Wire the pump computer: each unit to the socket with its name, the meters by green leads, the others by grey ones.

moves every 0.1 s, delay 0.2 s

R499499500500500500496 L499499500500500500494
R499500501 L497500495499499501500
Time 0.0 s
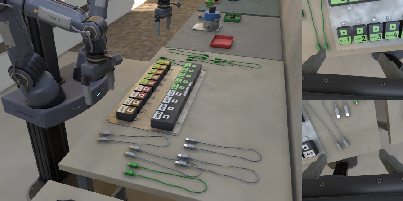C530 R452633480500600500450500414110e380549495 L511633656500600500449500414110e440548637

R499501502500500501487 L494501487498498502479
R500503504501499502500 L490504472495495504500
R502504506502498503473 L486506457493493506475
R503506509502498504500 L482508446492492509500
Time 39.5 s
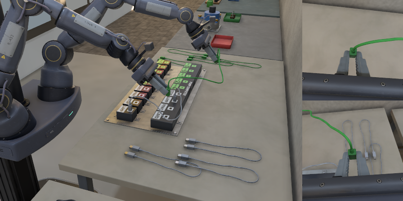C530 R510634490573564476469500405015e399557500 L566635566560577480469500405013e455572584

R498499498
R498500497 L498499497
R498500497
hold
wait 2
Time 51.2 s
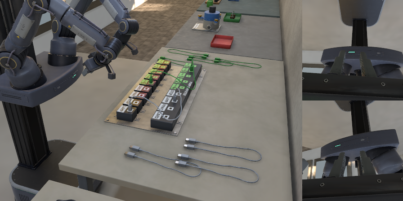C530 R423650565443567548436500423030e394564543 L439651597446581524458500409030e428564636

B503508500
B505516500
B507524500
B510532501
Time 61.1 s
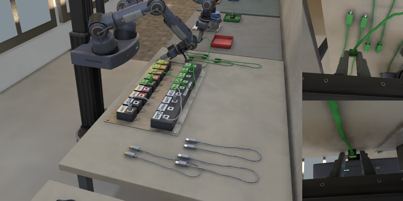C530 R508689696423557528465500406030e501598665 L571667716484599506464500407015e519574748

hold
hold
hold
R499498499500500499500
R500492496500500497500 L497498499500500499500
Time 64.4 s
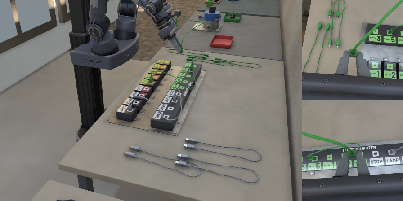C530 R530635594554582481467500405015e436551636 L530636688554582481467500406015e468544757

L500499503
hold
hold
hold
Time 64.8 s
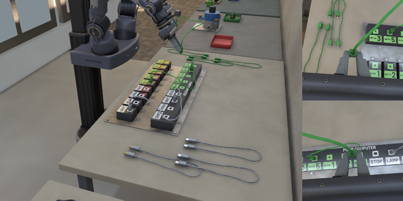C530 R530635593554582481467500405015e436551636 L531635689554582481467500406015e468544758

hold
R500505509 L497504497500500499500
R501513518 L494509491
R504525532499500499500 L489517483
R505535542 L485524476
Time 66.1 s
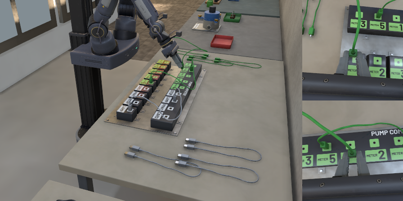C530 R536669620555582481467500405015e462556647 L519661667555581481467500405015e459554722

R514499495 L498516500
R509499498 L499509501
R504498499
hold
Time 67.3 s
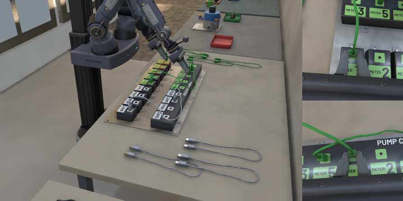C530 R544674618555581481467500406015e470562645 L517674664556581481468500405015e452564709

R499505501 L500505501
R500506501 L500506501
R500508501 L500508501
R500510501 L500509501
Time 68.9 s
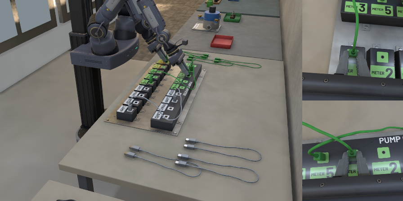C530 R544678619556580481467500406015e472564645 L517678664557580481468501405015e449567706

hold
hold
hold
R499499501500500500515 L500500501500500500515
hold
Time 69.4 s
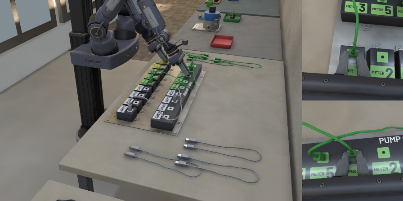C530 R544678619556580481467500406015e472564645 L517678664557580481468501405015e449567706

hold
hold
hold
hold
R499498502 L498498501
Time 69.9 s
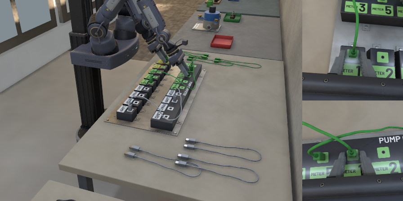C530 R544678619556580481467501406030e472564644 L517678664557580481468501405030e450567706

R495492503499499502500 L494492503500501501500
R490483504498497503500 L489482505501504500500
R485468505495492507500 L487468508505512498500
R483458504492486511500 L487459509509521495500
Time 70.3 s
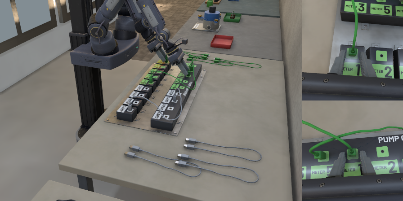C530 R543676619555581481468499405030e471563645 L516676665556581481467501406030e450566707

R489456506489478516500 L495457512515529492500
R497465508487473519500 L506465514520532491500
R507478514487470519500 L523476518526530492500
R514489520486468516500 L536487522530527493500
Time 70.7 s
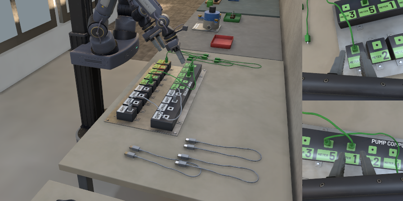C530 R537660621545588482493484402030e458555646 L512660669555580476439519423030e453554723

R517496522485465511500 L545494525532527494500
R517497521484465506500 L548498525530529496500
R517497520483464504500 L550499524527532498500
R518497522483464503500 L551499523524534500500
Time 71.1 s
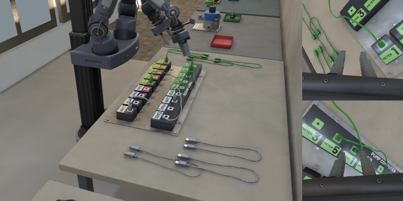C530 R543656628536592482542467416030e459555646 L527655677555583488419549467030e471550734

R519498524482464503500 L553499522522536500500
R520497525482466503500 L552498519521538499500
R520496527481466503500 L551498517520539498500
R520496527481467503500 L549498515519539497500
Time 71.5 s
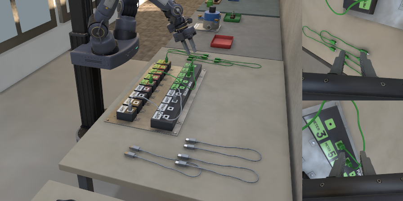C530 R551655637542588479578453458030e462556648 L549655687550586491417550525030e489553743

R521497530480467503500 L549498513517539495500
R522497530479467503500 L547498511516538493500
R522497531477468504500 L546497509513538490500
R522496532475469504500 L545497508512539487500
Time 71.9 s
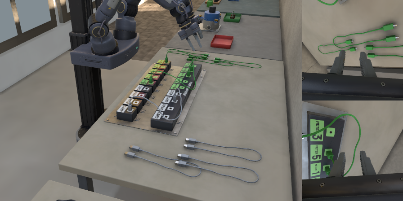C530 R560654649549584476587453512030e467558653 L570654693547587487448540576030e503559752

R523496532474470504500 L546497509512538485500
R523496532474470504500 L546496508513537483500
R522497530474472504500 L546496509515536482500
R520496527476476503500 L541497509515532483500
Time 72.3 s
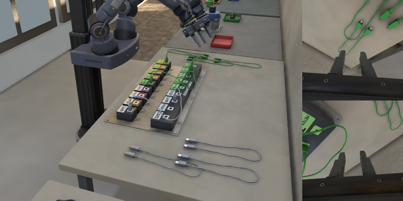C530 R569653662556577470572472563030e474561661 L589653696552581475502528596030e512565761

R515496520482482502500 L531498508513524486500
R509497513489488501500 L519498504509515491500
R503499505495494500500 L509497501505508495500
R500499501498498500500
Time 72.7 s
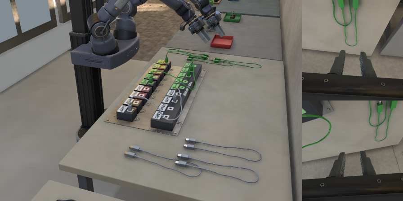C530 R577652672563570466549498587030e479565670 L605653700557576468543505590030e521574768

hold
hold
hold
hold
L498499499
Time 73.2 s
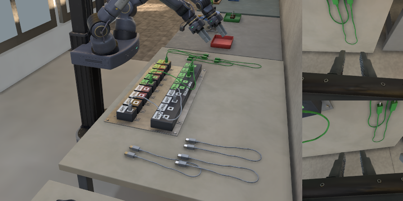C530 R578651673564569466546501589030e480565671 L606653700558575468547501588030e522576769

L498499498
R499499500
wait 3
B495501500
B483504500
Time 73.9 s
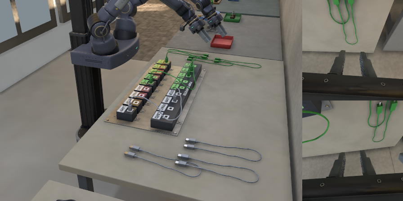C530 R578651673564569466546501589030e480566671 L606653700558575468547501588030e522575769

B467507500
B454509499
B448511499
B448511499
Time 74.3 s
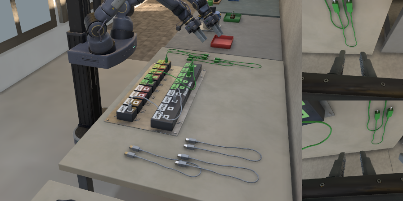C530 R570652678564569466546501589030e473565675 L599653704558575468547501588030e516575773

B458509500
B472506500
L501501498501500500500
hold
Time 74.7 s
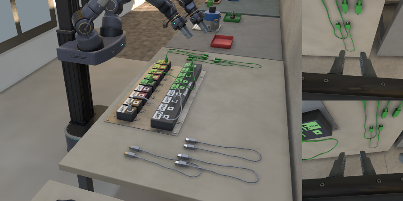C530 R553651688564569466546501589030e456566686 L582652714558575468548501588030e498575783

hold
hold
hold
hold
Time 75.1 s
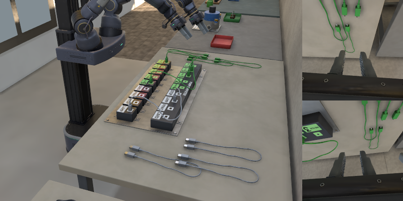C530 R552652688564569466546501589030e454566687 L581653715558575468548500588030e496576784

hold
hold
hold
L499500500
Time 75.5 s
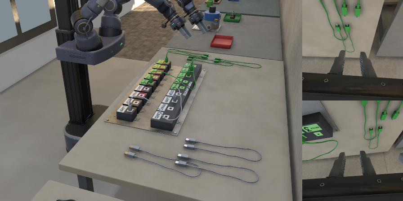C530 R552651689564569466546501589030e453566687 L580652715558575468548500588030e496575784

L499506500
L499515500
L500529501
L502540502500499499500
L502547501
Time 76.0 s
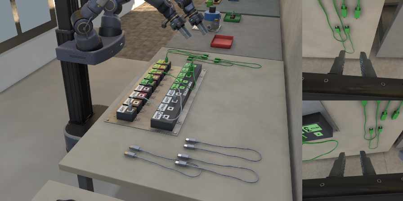C530 R552651689564569466546501589030e453566687 L580655715558575468547501588030e497576784

L501545501
L500533501500500499500
L499522501
L499510500
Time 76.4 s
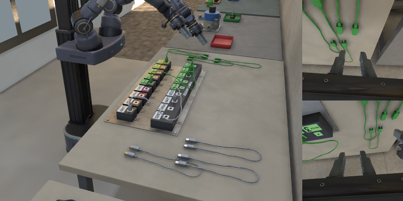C530 R552651688564569466546501589030e453566687 L581671716558575469547500588030e501582776

hold
hold
hold
L502502499499499497500e500502493
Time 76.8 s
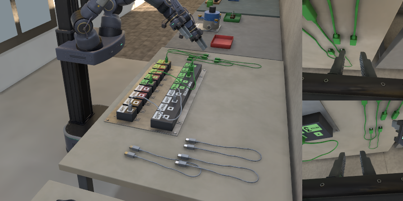C530 R552651688564569466546501589030e453565687 L582680716559574469547500588030e501584772

L502507498498499495500e502505490
L500511497498500495500e508513503
L502511497497500495500e514522521
L505513498497500494500
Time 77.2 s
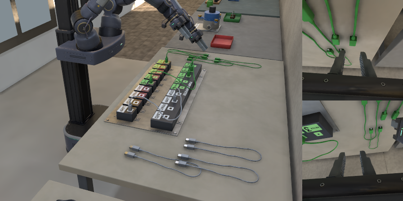C530 R552651688564569466546501589030e453565687 L583682716562571468546499589030e502584769

L505514497497500494500
L503512498498500495500
L500507499
L499504500
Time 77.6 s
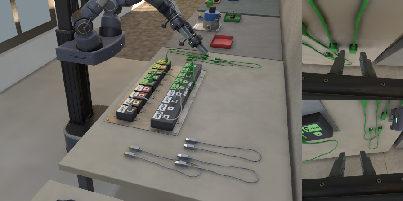C530 R552651689564569466546501589030e453566687 L585688715568565466546499589030e508595779

L498502500500500500470
hold
hold
hold
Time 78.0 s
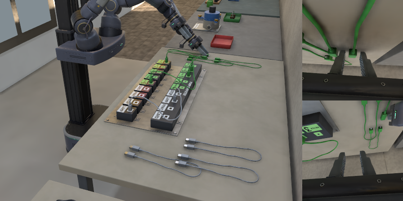C530 R552651688564569466546501589030e453566687 L585689715568564465546499589030e509599781

hold
hold
L499496500
L498488503500500501500
L496480507501499502500
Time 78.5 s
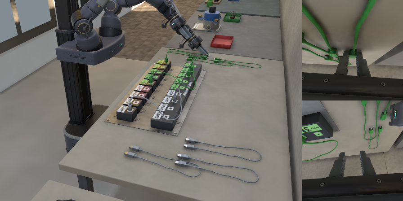C530 R552651688564569466546501589030e453566687 L585689715568564465546499589015e509599781

R499500500 L494473512502498504500
R500501501 L492469514502497505500
R501502501 L492468516502496505500
R503504503 L493472515502496504500e475465474
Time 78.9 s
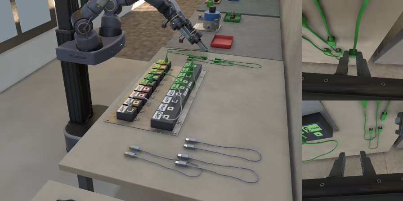C530 R552652689564569466546501589030e453566687 L583681718566567467544500590015e505590779

R505506504 L494477511501497503500e483478490
R506507505 L495483510501498503500e494491512
R507508505 L495484510501498503500
R506507505 L494485510501498503500
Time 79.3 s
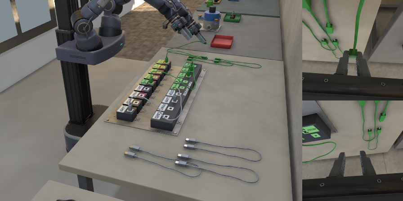C530 R553653690564569466546501589030e455567688 L581671723564571471541500591015e496576772

R506507505 L494484509501498503500
R506507505 L495483509501498503500
R514515510500500499500 L492478516502497505500
R526529519 L487468530503495508500
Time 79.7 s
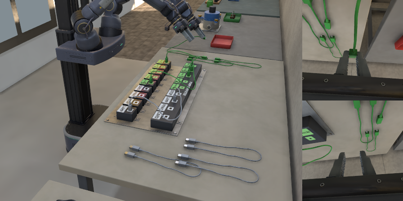C530 R557657692564569466546501589030e459571690 L579664728562575475538501593015e494573781

R535539526500500499500 L482469543504493510500
R537542529 L478479553504493510500
R531535524 L479491548504494509500
R523526517 L484496538503496506500
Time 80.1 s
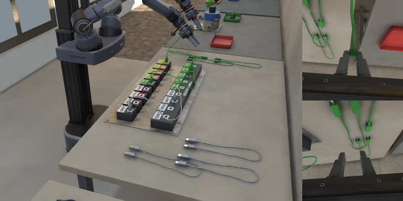C530 R567668699564569466547500588030e468584696 L575654739556581481531501595015e488568793

R513514509 L490499521502497504500
R505505503 L495500509
hold
R499499499500500499500
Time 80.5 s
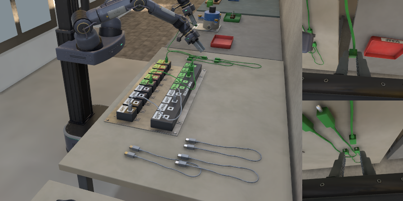C530 R577680707564569466547500588030e475601701 L568652755548587488525500597015e482565801

hold
hold
hold
hold
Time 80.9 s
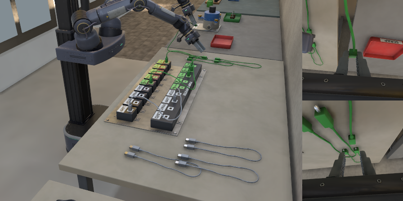C530 R577680707565568466547500588030e475602702 L568652755548587488525499597015e482565801

R502505498498499496500
R505512497496499492500
R506519497495500491500
R505517498496500492500
R502514498498500495500
R500508498 L498499499
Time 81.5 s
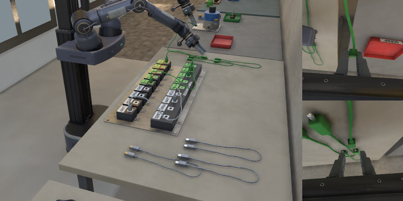C530 R579684706570561463546500589030e475606706 L568652755548587488525499597015e482565801

R499505499
R499502499500500500470
hold
hold
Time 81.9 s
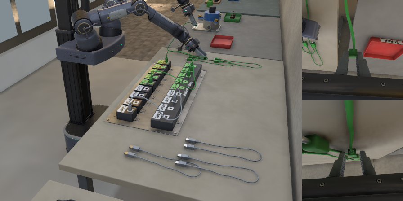C530 R580689706573557462546500589030e476611708 L568652755548587488525499597015e482565801

hold
hold
hold
R498498499 L499499499
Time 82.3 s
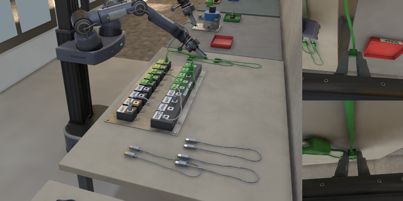C530 R580689706573557462546500589016e476611708 L568652755548587488525499597015e482565801

R496493496502502500500 L498498495497496500500
R492485491506504500500 L497497490494491501500
R484473481512509500500 L496494482490484502500
R476465472517515500500 L495493474486477503500
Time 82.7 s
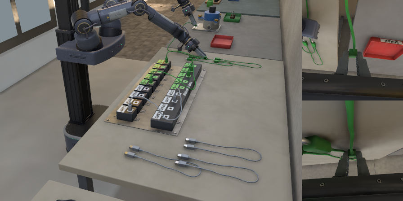C530 R580689705572558462547499588015e475610708 L568652754548587488523501597015e482565801

R470461465522519500500 L494492468483472504500
R468461462524521499500 L494492467482470504500
R467460459525523498500 L494492467481468504500
R467462462525524497500 L495492468481469504500
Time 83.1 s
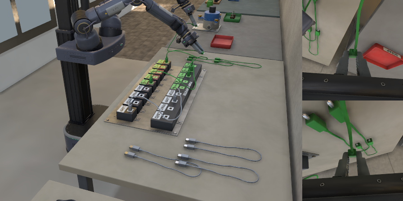C530 R572676696566566463562481576015e471592699 L567650745549586486493519598015e482563795

R468461462525525495500 L495492468481469505500
R467459460525526494500 L494492467480468505500
R468460460525526493500 L494492467480468504500
R468460461525526492500 L494492467480469504500
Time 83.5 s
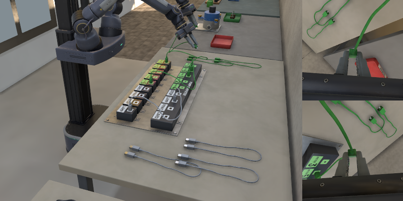C530 R559660680557576469580456540015e461573683 L565647732550585485451542576015e482562785

R468460461525527491500 L494492467480469504500
R469464462525527492500 L495492468480469504500
R467471459525528492500 L495492468479468505500
R465481456524529493500 L495492468478469505500
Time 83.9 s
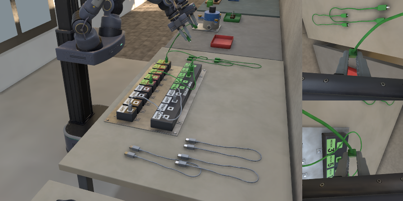C530 R546644663556579476580441491015e445561669 L564644718552584484423554534015e480560775

R462490453524531494500 L495492467478468504500
R461497452524531495500 L495492468478469504500
R461500452523532495500 L495492468477469504500
R460500450523533494500 L495492468476468505500
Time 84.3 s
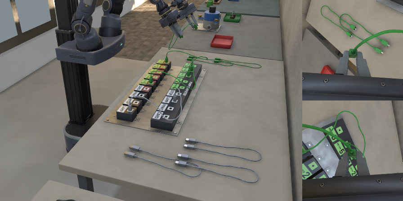C530 R532635645555582481559446440015e429555658 L562641704554582483416551479015e478560764

R461499452522533493500 L495492469477469505500
R462499452521533493500 L495492470477471504500
R463499453520533493500 L495492472477473504500
R466499456518531493500 L496493475479475504500
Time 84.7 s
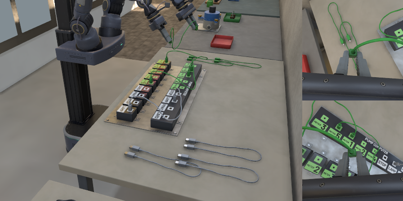C530 R517636624553583484518470406015e416553652 L560638691557580481435531431015e474562752

R472499465514525494500 L497495481484481503500
R482499478509516496500 L498496488490488501500
R491499490504508498500 L499497496495494501500
hold
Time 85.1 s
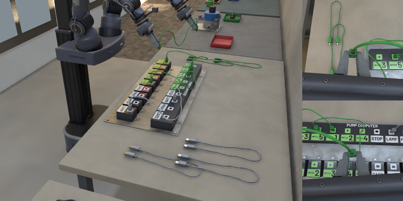C530 R504636607554582482477494403015e409552649 L559636680560577480460507409015e470563743

hold
hold
hold
hold
